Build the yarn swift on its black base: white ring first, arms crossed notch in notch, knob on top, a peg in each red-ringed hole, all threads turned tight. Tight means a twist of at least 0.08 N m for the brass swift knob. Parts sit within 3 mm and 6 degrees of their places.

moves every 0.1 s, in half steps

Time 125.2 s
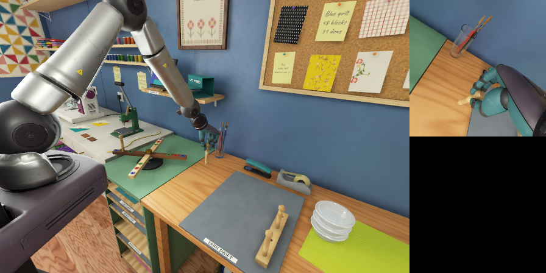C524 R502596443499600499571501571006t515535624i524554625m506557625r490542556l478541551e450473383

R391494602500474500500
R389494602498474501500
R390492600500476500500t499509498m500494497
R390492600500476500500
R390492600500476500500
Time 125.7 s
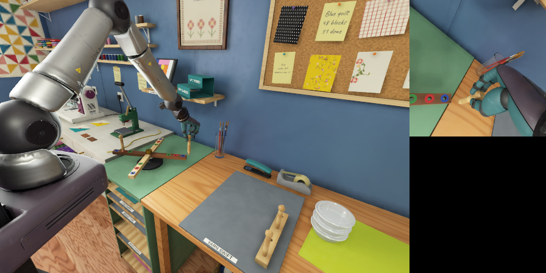C524 R479595465499600498556502582006t514534624i524554625m506557625r490542556l478541551e435474394

R391492602500474500500
R391492602500474500500
R391494602500474500500
R391492602501476502500
R391494602500476500500
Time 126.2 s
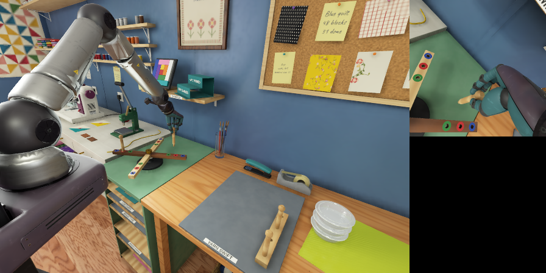C524 R456594487499600498540502591006t514535624i524554625m506557625r490542556l478541551e421479403

R391492602500476500500e435544540
R392494599500474500500e439548539
R399498590501476502500e451550537
R411502580501480502500e463552534
R430512563500484500500e474550530
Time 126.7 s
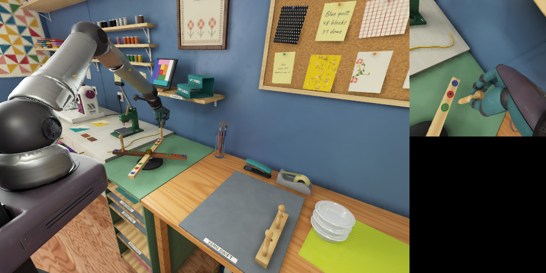C524 R434593507499600497524503597006t514535624i524554625m506558625r490542556l478541551e409489411

R450520546502488499500
R472516524
R489508510
hold
hold
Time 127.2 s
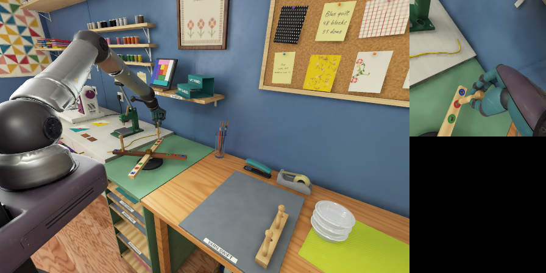C524 R429596512500600498520502598006t514535624i524554625m506558625r490542556l478541551e407494414

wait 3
R503498497
R505498496
hold
hold
R503498497
hold
hold
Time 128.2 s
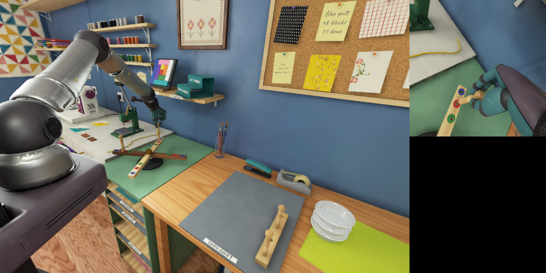C524 R430596512500600498520502598006t514535624i524554625m506558625r490542556l478541551e408494414

R500502494
R499506490
R499510490
R502512493
R503518497
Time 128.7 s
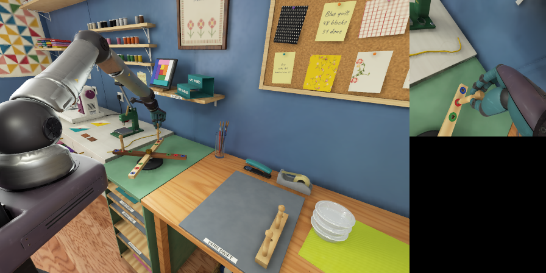C524 R429598511500600498520502598006t514535624i524554625m506558625r490542556l478541551e408494414

R503522497
R501524497
R501524497
hold
R501508497
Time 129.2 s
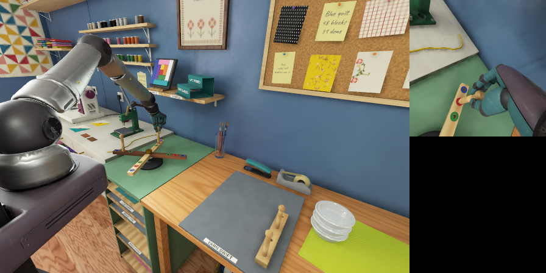C524 R430603511500600498520502598006t514535624i524554625m506557625r490542556l478541551e409497416

hold
hold
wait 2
R499500498
hold
hold
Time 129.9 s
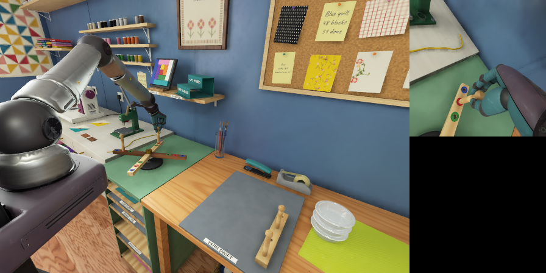C524 R429603511500600498520502598006t514535624i524554625m506557625r490542556l478541551e409497416

R502506499t501514495i498495498m500492496r500501500
R501514502t501515495
R501518502t501516494i498493497m500490495
R501520502
R500516500
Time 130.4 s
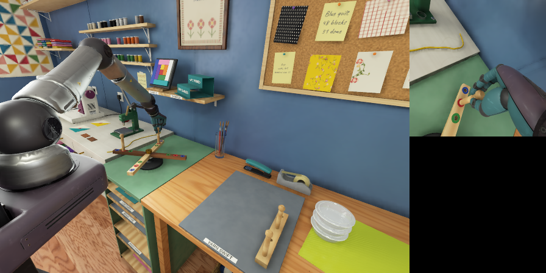C524 R429605511500600498520502598005t515535624i523554625m506557625r490543556l478542551e409499417

hold
hold
hold
hold
R501490489504500501500
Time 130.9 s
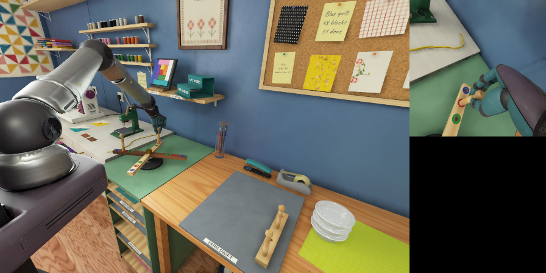C524 R429606512500600498520502598005t515535624i523554625m506557625r490543556l478542551e409500417

R499482485510500499500t501512496i499495498m500492497
R499480485t500504499i500498500m500497499
Rt500499500i500501500m500501500
Rt500497500i500503500m500503500
Rt500496500i500505500m500505500
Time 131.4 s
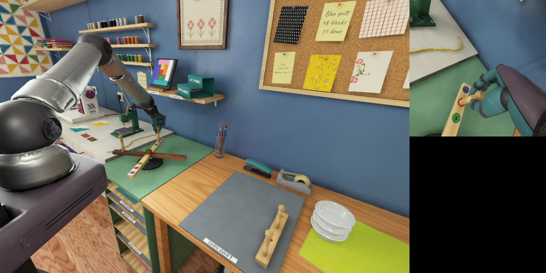C524 R429604510501600502520498598011t514532624i523556625m506560625r490543556l478542551e409496415

R501498497t500489500i500513500m500511500r500498503l500500503
Rt500492500i500512500m500509500r500499503l500499503
Rt500496500m500505500r500498506l501498506
Rr500500504l500499503
Rr500500504
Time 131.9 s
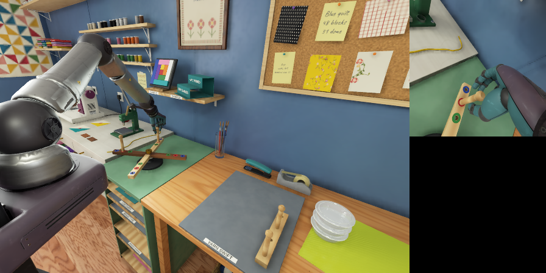C524 R429604510501600502520498598030t514524624i523569625m506569625r490541562l478540556e409496415

R501494497r500500502l500500502
R501474497r500500502
R503450497
R509430489498502501500r500499501l500500501
R520424472496504501500t501499500i500501500m500501500r500499501l500500501
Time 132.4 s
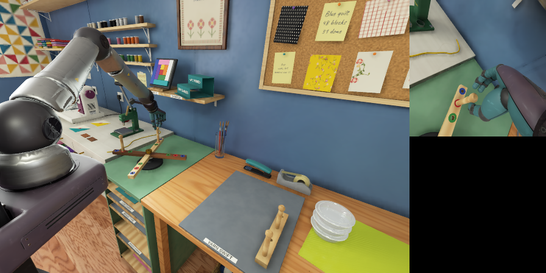C524 R430596509501600502521498598030t515524624i523569625m506569625r490541565l478540558e409492413

R541440440494508502500
R563462410496512501500t500499500r500500501
R578480386498516501500
R587490374498518501500l501499501
R587496370498518501500
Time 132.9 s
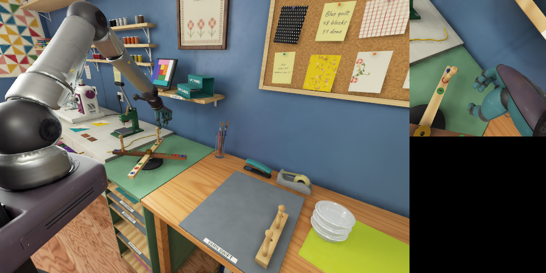C524 R443589489500600500531500595032t515524624i524570625m506570625r490540566l479539560e415478403

R587498370498518501500
R587498370500516500500
R587498370500516500500
R587498370500518500500
R587498370500518500500
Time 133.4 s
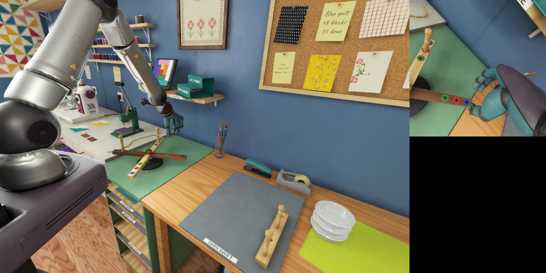C524 R462589462500600500543500590032t515524624i524570625m506570625r490540566l479539560e430467389

R587498370500518500500
R587498370498518501500
R587500370498518501500
R587500370498518501500
R587498370500518500500
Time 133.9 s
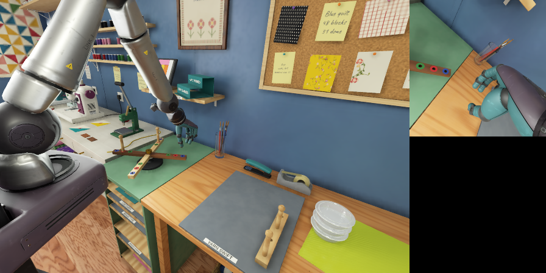C524 R481589435500600499554501584032t515524624i524570625m506570625r490540566l479539560e445463371

R587498370500518500500
R585498370500516500500
R585498370500516500500
R587498368500518500500
R587498368500518500500
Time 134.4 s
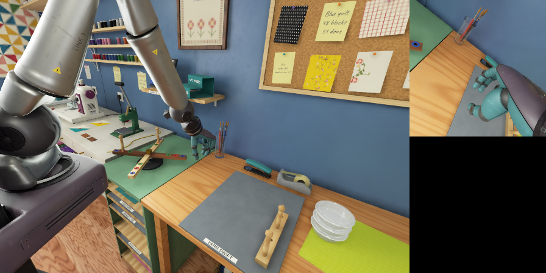C524 R499589408500600500564501577032t515524624i524570625m506570625r490540566l479539560e457462349

R587498368500518500500
R585500370500518500500
R587498370500518500500
R585498370499518498500
R585498368499518498500
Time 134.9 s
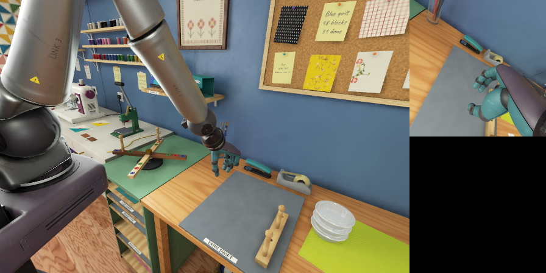C524 R518589381500600500574501568032t515524624i524570625m506570625r490540566l479539560e462465326

R585498370499518498500
R585498370500518500500
R585500370500518500500
R584504371500518500500
R581510376500518500500
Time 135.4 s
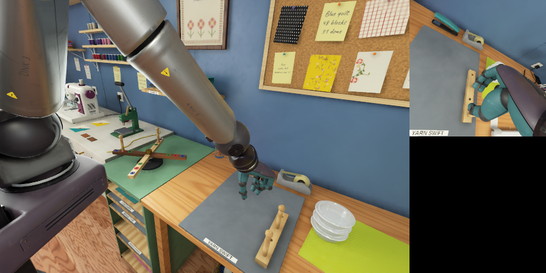C524 R536589354500600500582501558032t515524624i524570625m506570625r490540566l479539560e463472307

R570524393500516500500
R556540414499512498500
R536554444499508498500
R519556468
R508542487
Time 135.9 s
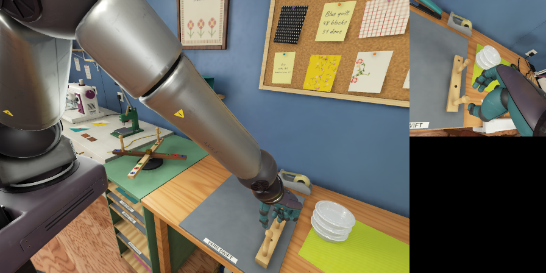C524 R546599339500600500586500552032t515524624i524570625m506570625r490540566l479539560e467483297

R501522496
hold
hold
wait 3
R497498503
hold
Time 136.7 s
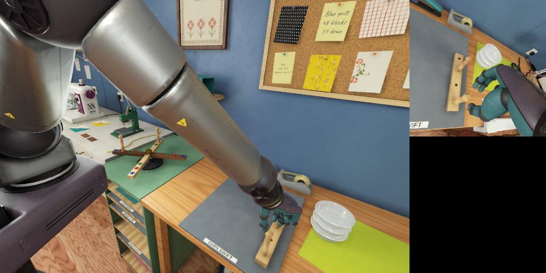C524 R546600339500600500586500552032t515524624i523570625m506570625r490540566l479539560e469485296

R497498503
hold
hold
R499514503
R501532504
R501548504
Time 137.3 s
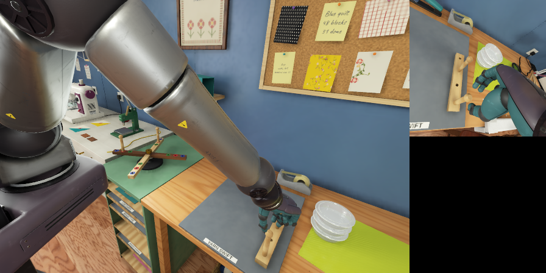C524 R546602339500600500586500552032t515524624i524570625m506570625r490540566l479539560e470486297

R499554504
R497552503500500500500
R496548501
R498532501
hold
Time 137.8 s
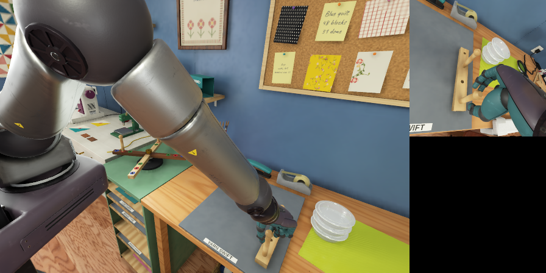C524 R546613340500600500586500552032t515524624i523570625m506570625r490540566l479539560e474493296

R498504501
Rt500504500i500496500m500495500
hold
Rt500504500i500496500m500495500
Rt500504500i500496500m500494500
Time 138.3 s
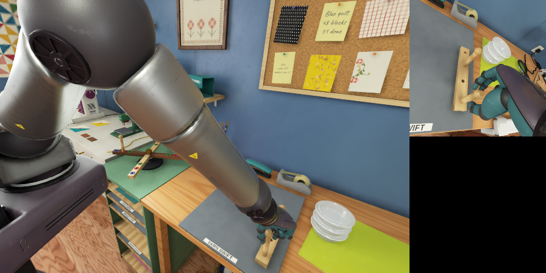C524 R546613340500600500586500552024t515527624i523567625m506566626r490540566l479539560e475494296

Ri500496500m500495500
Rt500504500i500496500m500494499
Rt500504500i500496500m500494500
Rt500504500i500496500m500495500
Rt500504500i500496500m500495500
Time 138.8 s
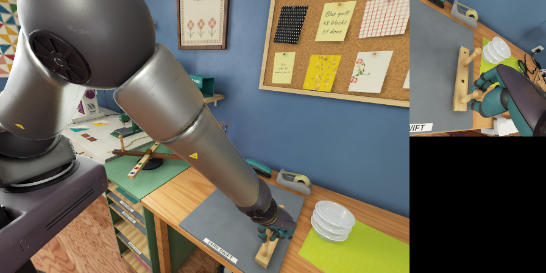C524 R546613340500600500586500552010t515533624i524560625m506556626r490540566l479539560e475494296

Rt500499500i500495500m500495500
Rt500502500i500499500m500499500
Rt500507498i499499499m500499498r500500499l500501499
Rt501513496i499498498m500498497r500500497l500500497
Rt501512496i499495498m500496498l501500497
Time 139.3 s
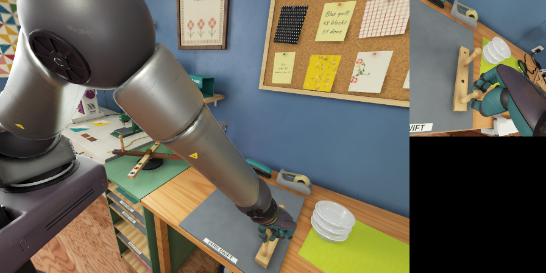C524 R546613340500600500586500552007t515535624i524559625m506554625r490541565l479539558e475494296

R498496501i499493498r500500497l501500497
R498484501t501509497r500500497l501501497
R498470501r500500497
R498454501r500500497l500500498
R498444501r500500497l500500498
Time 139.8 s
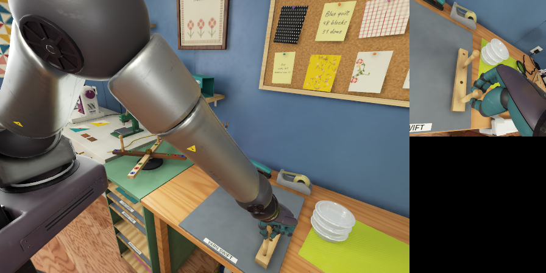C524 R546610340500600500586500552006t515535624i524559625m506554625r491540560l479540554e473491296

R500440500
R498444501r499501498l500501498
R499460503
hold
Rr500501499l500501499
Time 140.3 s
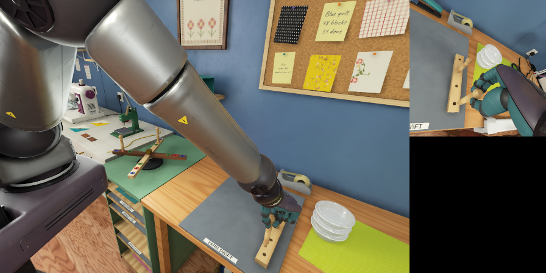C524 R546600340500600500586500552006t515536624i524559625m506554625r490541557l479541552e469484297

hold
hold
R479498520500496500500r500501499
R459496541500492500500
R435494570501486497500
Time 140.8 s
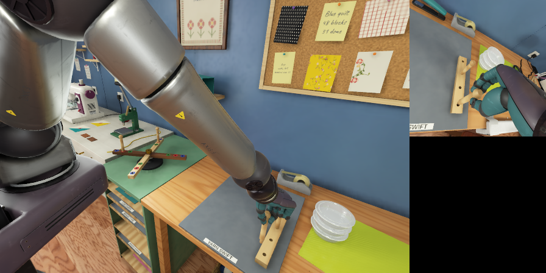C524 R542599344500600500584500554006t515536624i524559625m506554625r490542556l478542551e468483298

R416492589501482497500
R403492602501480497500
R399492607502480499500
R396492611504478499500
R396492611504478499500
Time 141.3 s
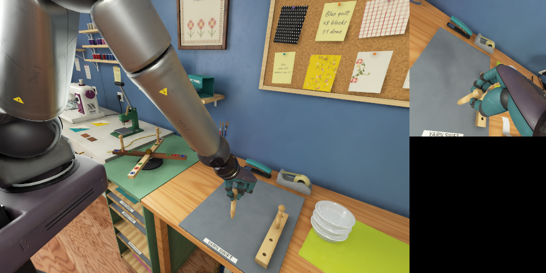C524 R523598365502600501576498565006t515536624i524559625m506554625r490542556l478542551e467476307

R396492611503478497500
R396492611501478497500e503476565
R396492611502478499500e502480569
R395492609504478499500e501482573
R394492607504478499500e499482580
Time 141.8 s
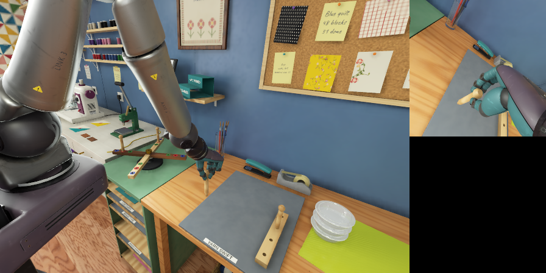C524 R501596389503600503564496577006t515536624i524559625m506554625r490542556l478542551e467470321

R391492604504478499500
R389492602504476499500
R385492599504476499500
R382492596502476499500
R380492590502478499500
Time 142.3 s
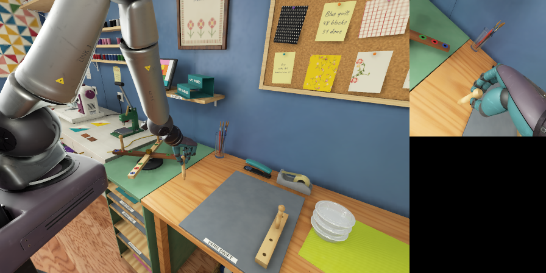C524 R477595410503600506550494586006t515536624i524559625m506554625r490542556l478542551e465467340

R377492585502478499500
R372492578502478499500e470494586
R368492571502478499500i498492497e466494581
R363492563502478499500
R359492551502476499500
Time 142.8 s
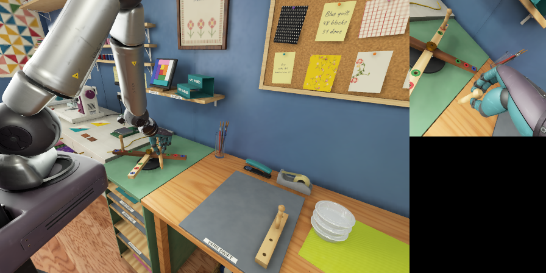C524 R450594426503600507536492593006t515535624i523559625m506553625r490542556l478542551e458465359

R357494545501478502500
R367498538501480502500
R380502533501482502500e463508565
R406512523500486500500e480518559
R434520516500490500500
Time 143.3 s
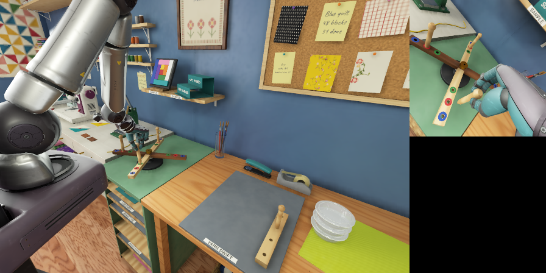C524 R425594434501600508523492597006t515535624i523559625m506553625r490542556l478542551e449465373

R463518508500494500500
R482510504
hold
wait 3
Rm500498499
R503498497
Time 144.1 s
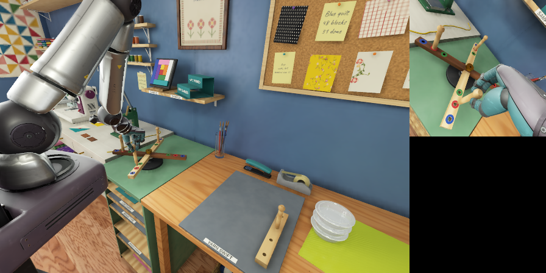C524 R421596435501600508521492598006t515535624i523559625m506553625r490542556l478542551e449468378

hold
hold
hold
hold
R496504495
R491508492
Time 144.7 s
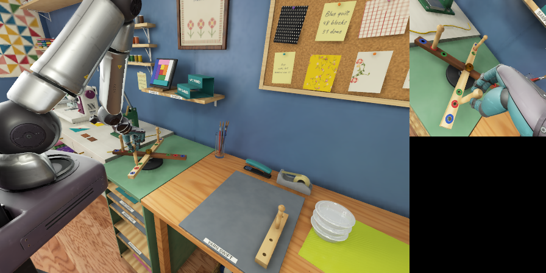C524 R421596434501600508521492598006t515535624i523559625m506553625r490542556l478542551e449468378

R491510492
R494508496
R497506497
R499508496
R499514498
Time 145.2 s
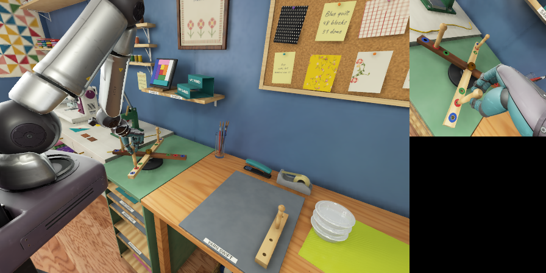C524 R420599434501600507521492598006t515535624i523559625m506553625r490542556l478542551e450470380

R501520497
R501524497
R501524497
R499516498
hold
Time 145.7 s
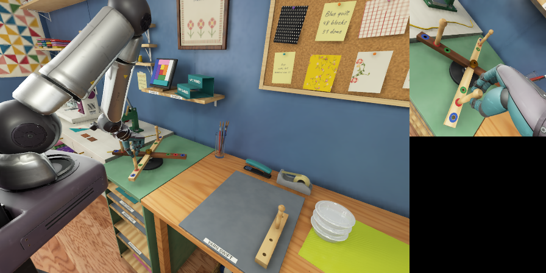C524 R420603434501600508521492598006t515535624i523559625m506553625r490542556l478542551e452475384

hold
hold
R501508497t501511497i499491497
R501514497t501514495i499490496m499496498
R503520495t501515495
